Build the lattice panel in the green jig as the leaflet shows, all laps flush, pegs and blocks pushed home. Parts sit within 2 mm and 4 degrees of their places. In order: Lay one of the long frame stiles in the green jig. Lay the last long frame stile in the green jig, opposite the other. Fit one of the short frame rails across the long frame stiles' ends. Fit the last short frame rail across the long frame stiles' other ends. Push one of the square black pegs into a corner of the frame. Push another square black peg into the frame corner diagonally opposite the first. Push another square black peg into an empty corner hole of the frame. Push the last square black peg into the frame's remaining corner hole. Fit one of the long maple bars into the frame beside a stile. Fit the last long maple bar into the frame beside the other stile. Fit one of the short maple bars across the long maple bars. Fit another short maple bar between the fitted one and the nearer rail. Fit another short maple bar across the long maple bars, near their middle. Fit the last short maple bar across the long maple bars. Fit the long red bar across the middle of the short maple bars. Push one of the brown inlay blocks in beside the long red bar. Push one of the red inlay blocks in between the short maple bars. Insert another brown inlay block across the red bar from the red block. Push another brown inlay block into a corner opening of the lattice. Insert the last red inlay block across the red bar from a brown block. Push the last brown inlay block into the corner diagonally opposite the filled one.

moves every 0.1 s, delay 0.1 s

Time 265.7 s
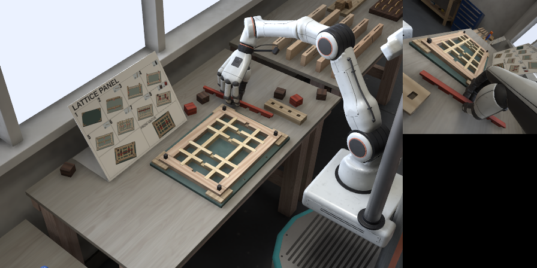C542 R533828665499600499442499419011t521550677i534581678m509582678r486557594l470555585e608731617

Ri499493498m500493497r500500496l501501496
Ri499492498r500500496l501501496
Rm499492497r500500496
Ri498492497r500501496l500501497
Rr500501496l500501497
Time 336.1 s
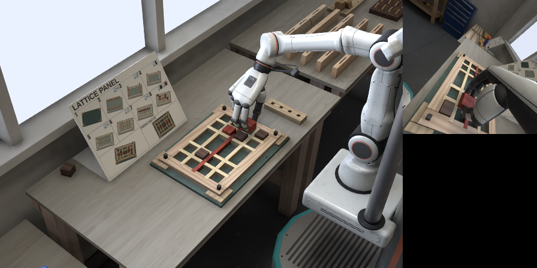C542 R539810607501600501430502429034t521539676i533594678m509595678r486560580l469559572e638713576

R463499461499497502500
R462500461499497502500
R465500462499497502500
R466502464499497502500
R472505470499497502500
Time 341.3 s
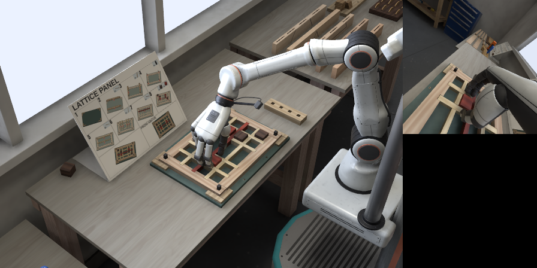C542 R509821574501600499436500423050t521531677i534602678m509602678r486558589l469556582e618716580

Rr500500503
R501498500r500500503
R501493500
R501488501r500499502
R503484503
R507484507r500500501
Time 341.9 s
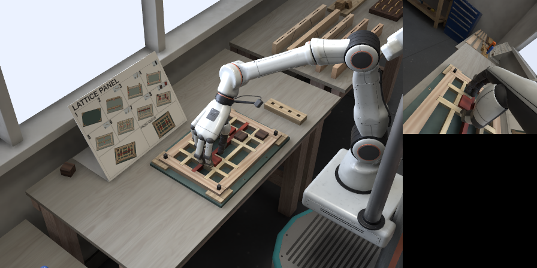C542 R509818574501600499436500423050t521531677i534602678m509602678r486557593l470556585e619716580

R513490513
R516498518
R513505514
R507509508
R503510502
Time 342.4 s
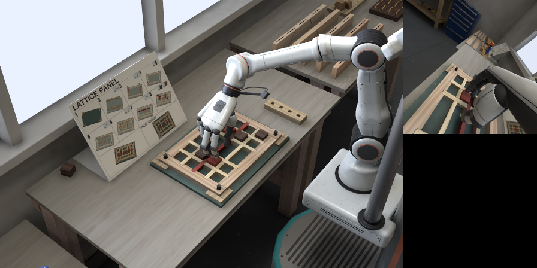C542 R514815580500600499436499423050t521531677i534602678m509602678r486557594l470556585e624715580

R501508501
R501504500
hold
hold
R501496500t500497500i499503500m500504500
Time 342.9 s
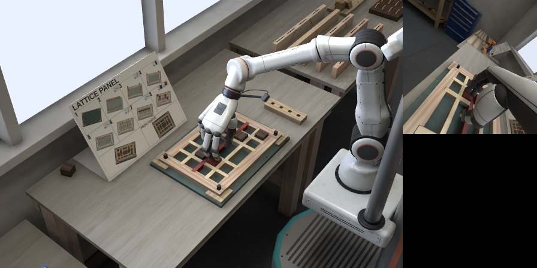C542 R515818581501600499436499423050t521531677i534602678m509601678r486557594l470556585e623715580

R501491500m501505500
R501486500t500498500i500502500m500503500
R500483501
R497486505501502501500m500499500
R493491510501505501500
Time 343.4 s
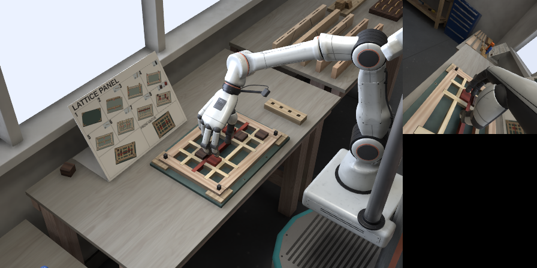C542 R514812581501600499436500423055t521528677i534605678m509605678r486557594l470556585e624715580

R485495518501508502500
R478496525502511504500
R473498531503514505500
R470498534504516506500
R469499535505517506500
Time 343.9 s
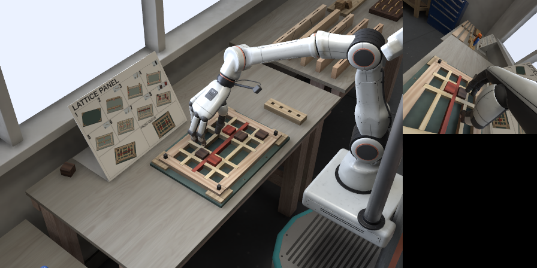C542 R503811593496600503422499437055t521528677i534605678m509605678r486557594l470556585e622715581

R469499534506517506500
R470499533506516506500
R472499531506514505500
R477498526506512505500
R481498520505510504500
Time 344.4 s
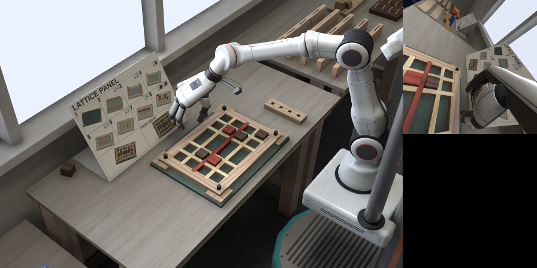C542 R486811612491599514408497462055t521528677i534605678m509605678r486557594l470556585e614717584

R488498513503507503500
R493499508502504502500
R498499503
hold
R501499500501500501500
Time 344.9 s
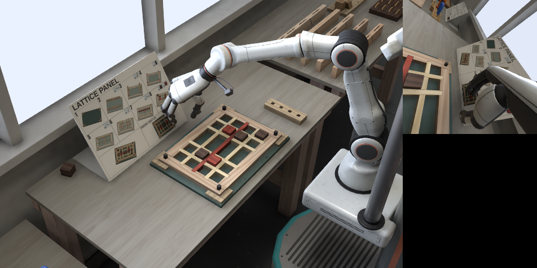C542 R481811617490598518405496470055t521528677i534605678m509605678r486557594l470556585e611719585

hold
hold
B499501500
B493507500
B483517500
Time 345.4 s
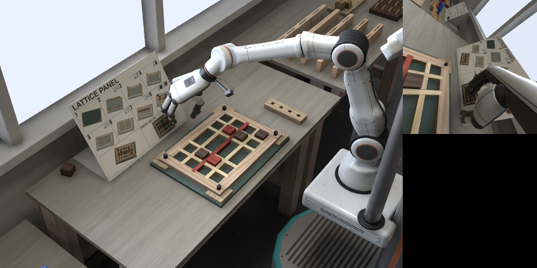C542 R481811617489598518405495470055t521528677i534605678m509605678r486557594l470556585e611719585

B475525500
B474526501
B481519501
B492509500
B500506500
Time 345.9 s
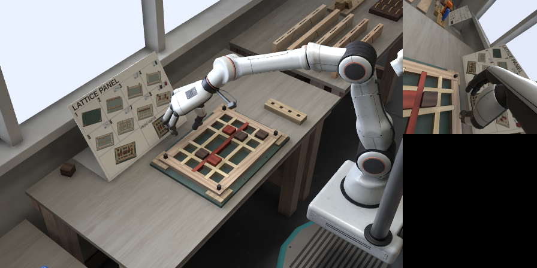C542 R483811600489598519405495470055t521528677i534605678m509605678r486557594l470556585e613719569

B501512500
B500523500
B500533500
B500540500
B500547500
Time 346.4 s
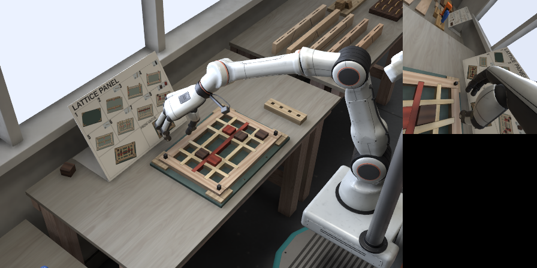C542 R475811593489598518405495470055t521528677i534605678m509605678r486557594l470556585e607719562

B500554500
B501559500
B501565500
B500567500
B500569500
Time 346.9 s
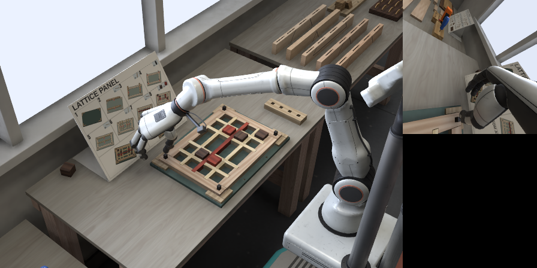C542 R456811568489598518405495470055t521528677i534605678m509605678r486557594l470556585e588719539

B501571500
B501569500
B500568500
B500564500
B500561500
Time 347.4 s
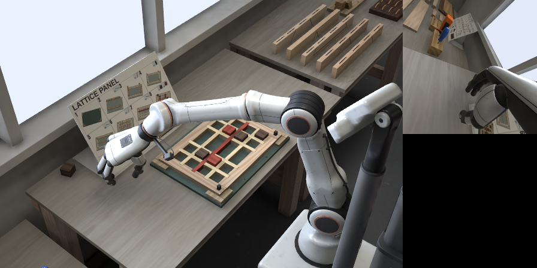C542 R432811539489598518405495470055t521528677i534605678m509605678r486557594l470556585e565719510

B501556500
B501550500
B500542500
B500534500
B500526500
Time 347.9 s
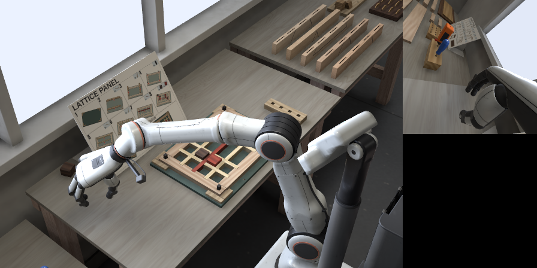C542 R415811518489598519405495470055t521528677i534605678m509605678r486557594l470556585e546719488

B500517500
B500507500
hold
hold
hold
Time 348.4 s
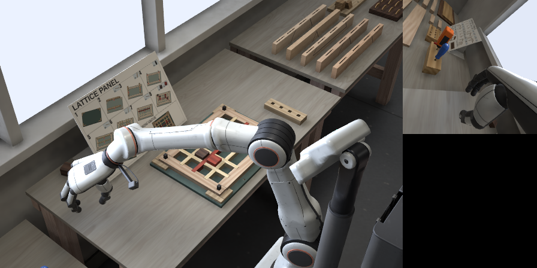C542 R411811514489598519405495470055t521528677i534605678m509605678r486557594l470556585e541719482

hold
R498499504501502501500
R493498510502504501500
R485498518503508501500
R478499525504512502500
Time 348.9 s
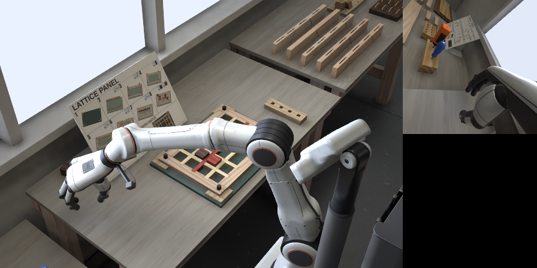C542 R408811517490597521403495475055t521528677i534605678m509605678r486557594l470556585e540719482

R472499531506515503500
R468498536507517503500
R466498538508517503500
R466499538508517503500
R466503537508517502500
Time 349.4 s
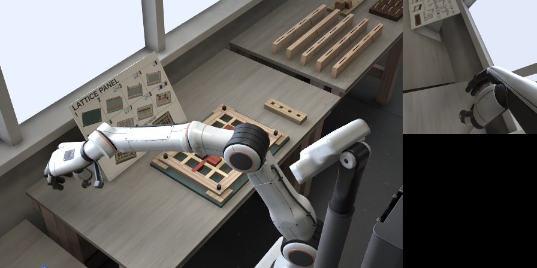C542 R392811536495594532400494503055t521528677i534605678m509605678r486557594l470556585e527726486

R468508535509516502500
R475515528508513502500
R484519519506508502500
R492517510504504501500
R497511504
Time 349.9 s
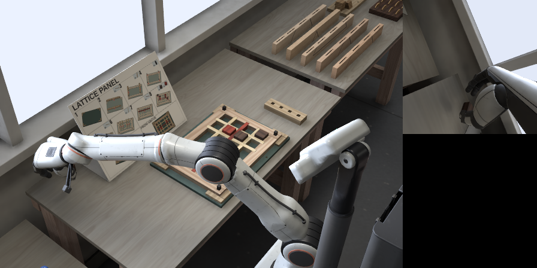C542 R379818550503591541404491526055t521528677i534605678m509605678r486557594l470556585e509741490

R500504501
hold
hold
hold
hold
hold
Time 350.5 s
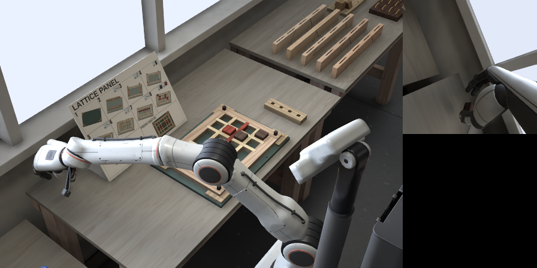C542 R378821551503590543404491526055t521528677i534605678m509605678r486557594l470556585e507742490

R500503503
R500508507500501500500
R500513513
R500514517501501501500
R502510518501501501500
R505505518
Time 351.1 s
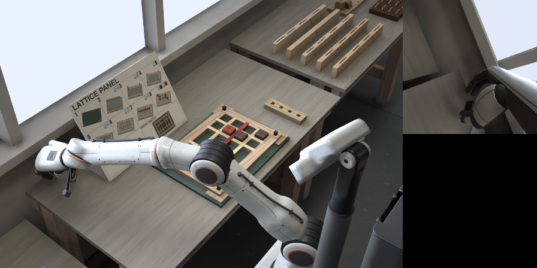C542 R378826556503590543404491527055t521528677i534605678m509605678r486557594l470556585e505745492

R506500517
R506499516
R506499514
R505499510
R503499505
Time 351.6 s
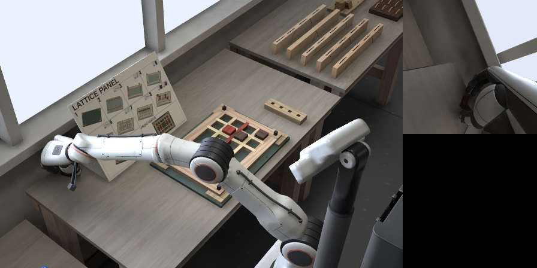C542 R380828565503590543404490528055t521528677i534605678m509605678r486557594l470556585e506747496

hold
hold
hold
Rt500505500i500494500m500495500
hold
Rt500505500i500494500m500495500
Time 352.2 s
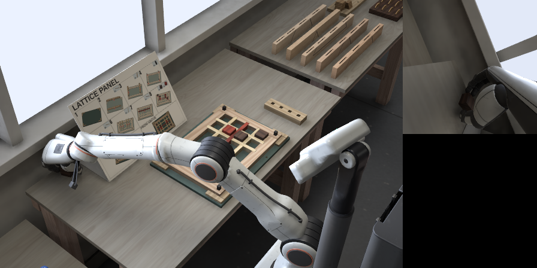C542 R380828566503590544404490528050t521531677i534601678m509602678r486557594l470556585e506747496

Rt500504500i500494500m500495500
Rt500504500i500494500m500495500
Rt500504500i500494500m500495500
Rt500505500i500494500m500495500
Rt500501500i500498500m500499500
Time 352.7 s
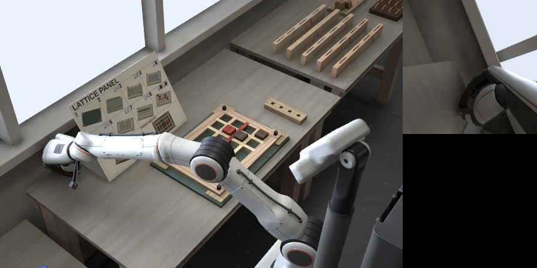C542 R380828566503590544404490528037t521536677i534593679m509595678r486557594l470556585e506747496

Rt500505499i499498499m500498499r500500498l500500499
Rt501510497i499496498m500497498r500500496l501500496
Rt501512497m500496498r500500496
Rt501510498r500500496l501501496
Rt501511498i499494499m499495499r500500496l501501496
Rr500501496
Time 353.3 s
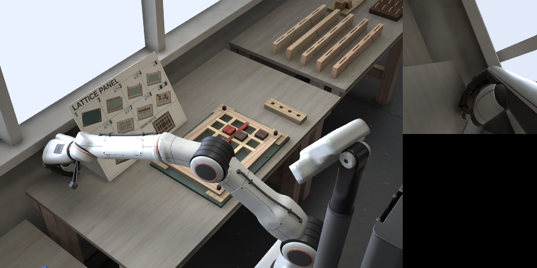C542 R380828566503590544404490528035t521537676i534593678m509594678r486557590l470556581e506747496

Rr500501496l500501497
Rr500501496l500501497
hold
R501498498r500501496l500501497
R502498494
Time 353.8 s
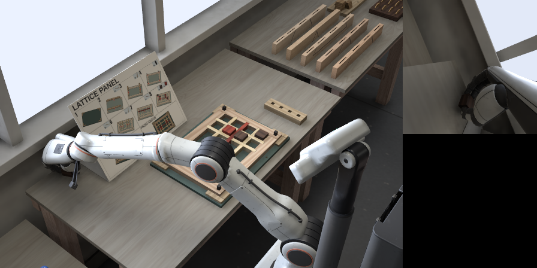C542 R380828566503590544404490528035t521537677i533593678m509594678r486558583l470558575e506747496

R503498487
R503497479m500495498r499502498l500501499
R503498474
R503499472
R503499473
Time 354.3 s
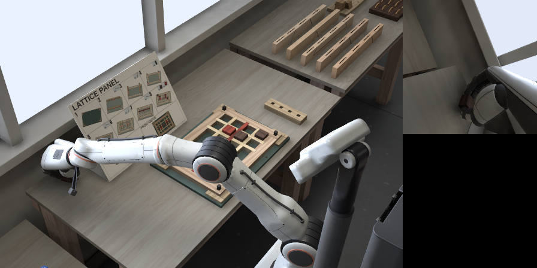C542 R381827557503590544404490527035t521537677i533593678m509594678r486560580l469559573e508743492

R503499474
R504499479
R503500486
R502499493
hold
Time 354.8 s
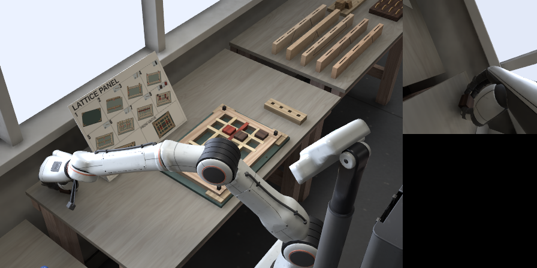C542 R382827545503590544404490528035t521537677i533592678m509594678r486560580l469560573e510739487

hold
R501499500
hold
Rt500505499i500497499m500498499
Rt499500500i500499500m500499500
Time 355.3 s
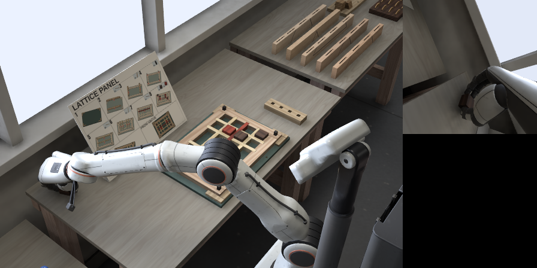C542 R382828545503590544404490528035t521537677i533592678m509594678r486560580l469560573e510739487

Rt500499500i500501500m500501500
Rt500499500i500502500m500502500
Rt500498500i500503500m500503500
Rt500498500i500503500m500503500
Rt500493500i500509500m500507500r500500504l501497503
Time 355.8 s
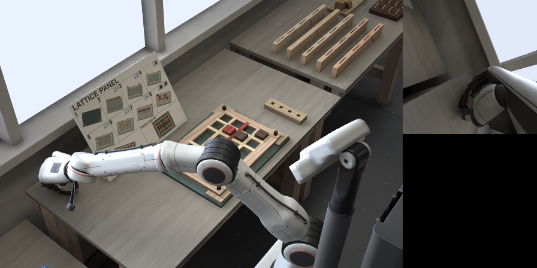C542 R382828545503590544404490528040t521534677i534595678m509597678r486560580l469560573e510739487

Rt500496500r500498505l500498504
Rr500496506l501497508
Ri500501500r500498508l500499505
hold
Rr500501505l501500502
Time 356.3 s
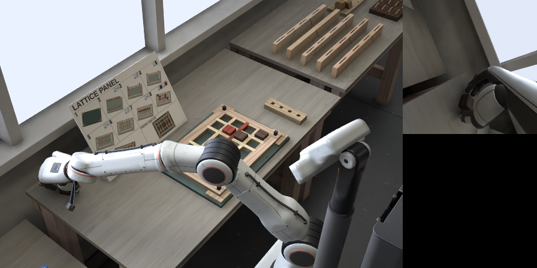C542 R382828545503590544404490528052t521530677i534603678m509603678r486557589l469556580e510739487

Rr500500503l501500502
Rr500500503l501500502
Rl500500502
Rl501500502
hold
R501499500499500500500
R501498501497500500500l500499501
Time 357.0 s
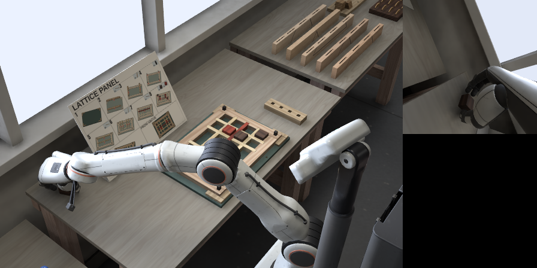C542 R382828545503590544404490528052t521530677i534603678m509603678r486557594l470556584e510739487

R502498502494500501500
R502497503491501501500
R502496504488501501500
R502496505486501502500
R501496505485501502500
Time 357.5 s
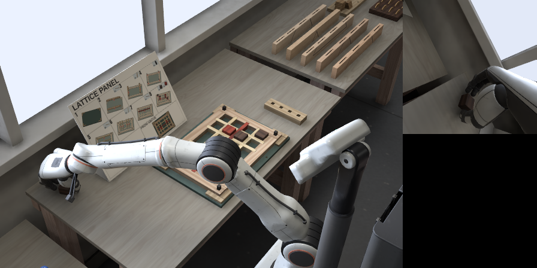C542 R383827545503595532405493529052t521530677i534603678m509603678r486557594l469555585e510740490

R502496505484501502500
R501497503485500502500
R501497503488500502500
R501497503491501502500
R502497502493501501500
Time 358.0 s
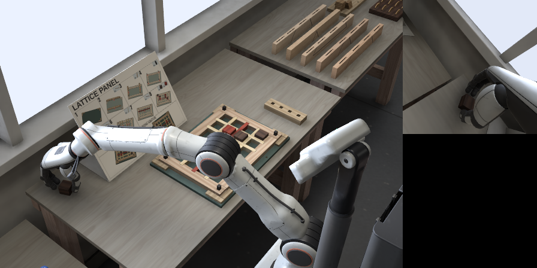C542 R382826546501600507405498531052t521530677i534603678m509603678r486557594l469555585e509743496

hold
hold
R501499500
hold
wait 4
R502498502499498500500
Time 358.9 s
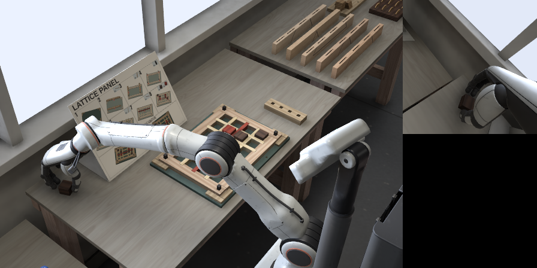C542 R382826546500600501405500532052t521530677i534603678m509603678r486557594l469555585e509744498

R503498504499496500500
R503498503499496501500
hold
R502499500
hold
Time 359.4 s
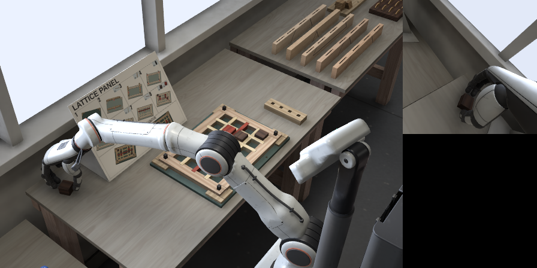C542 R383826546499600499404499527052t521530677i534603678m509603678r486557594l469555585e510744499

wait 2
Rt500506500i500494500m500495500
hold
Rt500505500i500494500m500495500
Rt500505500i500494500m500495500
Rt500504500i500494500m500495500
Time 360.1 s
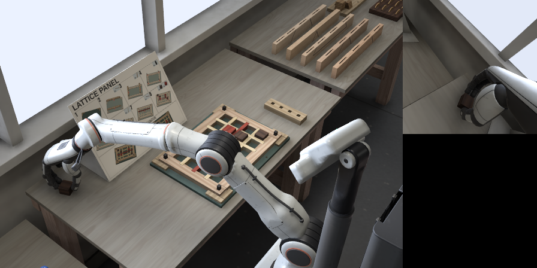C542 R383826547499600499404499528040t521536677i534596678m509598678r486557594l469555585e510744499

Rt500505500i500494500m500495500
Rt501503499i500497499m500499499
Rt501509497i499496498m500497498r500500497l501501497
Rt502515496i499493498m500495498r500500496l501501496
Rt502516496i499492498m500494498r500500496
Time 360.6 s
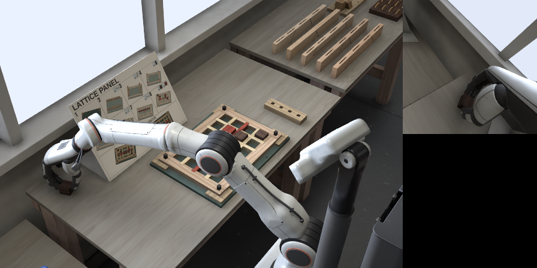C542 R383826547499600499404499528035t521537676i534593678m509595677r486557592l470556583e510744499

Rt501515497r500500496l501501496
Rr500500496
Rr500501496l501501497
Rr500501496l500501497
hold
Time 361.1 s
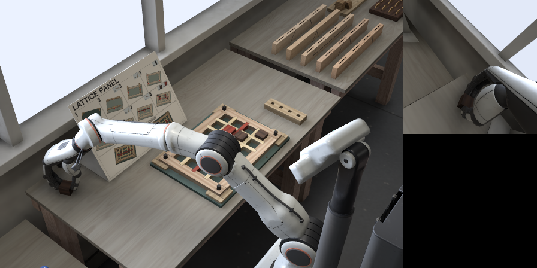C542 R383826547499600499404499528034t521538676i534593678m509595678r486557586l470557578e510744499

R501496500r500501496l500501497
R501490500
R503481500r499501497l500501497
R506472499
R515470494r499502498
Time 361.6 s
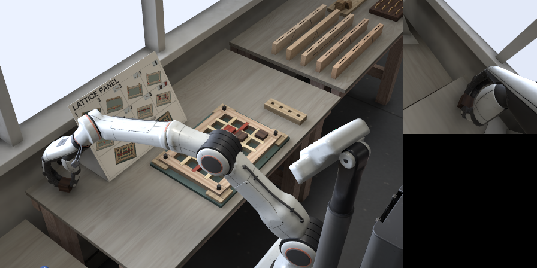C542 R383821546499600499404499528034t521538676i534593678m509595678r486558581l469559573e510743499

R529474486
R541482479500500499500
R548490477
R550496476
R550499476
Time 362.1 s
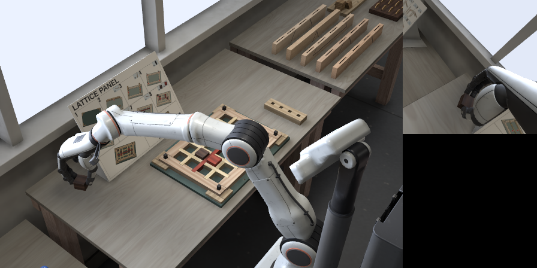C542 R402811537498600500404499528034t521538676i534593678m509595678r485560580l469559573e526728491

R550499475
R551500475
R551500477
R551500479499500498500
R553500485499502498500
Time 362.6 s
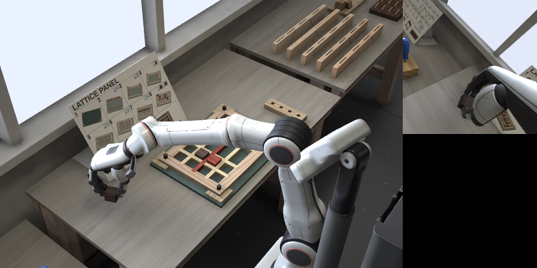C542 R429811525498600500404498528034t521538676i534593678m509595678r485560580l469559573e550716480

R554500494499503498500
R553500508499504498500
R549500521499506498500
R542500533499507498500
R533500542500508498500
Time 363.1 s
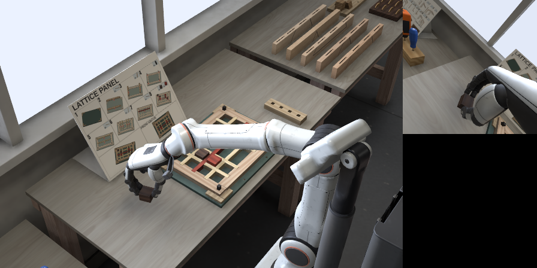C542 R456811528498600499407498536034t521538676i534593678m509595678r485560580l469559573e572713469

R527501548500508498500
R523500550500508498500
R522500552500509499500
R521500552501509499500
R520501551501509499500
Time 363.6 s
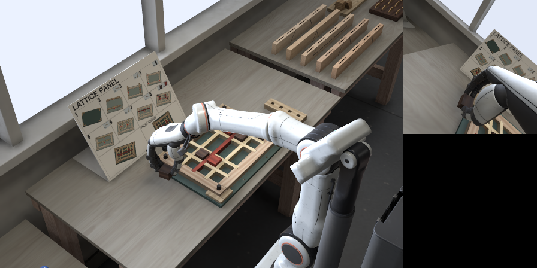C542 R469811553498600498414499550034t521538676i534593678m509595678r485560580l469559573e570713471

R520502550501508499500
R518504544502507499500
R515507537502507499500t503514497r500501499
R510508525501505499500
R505508514
